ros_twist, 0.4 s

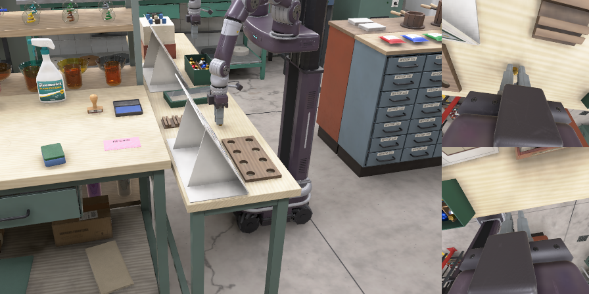R 329 -414 133, 0 -1 -100, 0 -100 1, 13. L 418 425 23, -1 0 -100, -1 -100 0, 13. Base. Camera 882 2032 841, -25 -84 -49, -96 27 2

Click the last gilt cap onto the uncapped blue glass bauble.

right_twist: {linear: {x: 0.000, y: 0.000, z: 0.000}, angular: {x: 0.00, y: 0.00, z: 0.00}}
right_gripper: {position: 0.013}
left_twist: {linear: {x: -0.001, y: -0.002, z: -0.002}, angular: {x: 0.00, y: 0.01, z: 0.00}}
left_gripper: {position: 0.000}
cmd_vel: {linear: {x: 0.000, y: 0.000}, angular: {z: 0.000}}
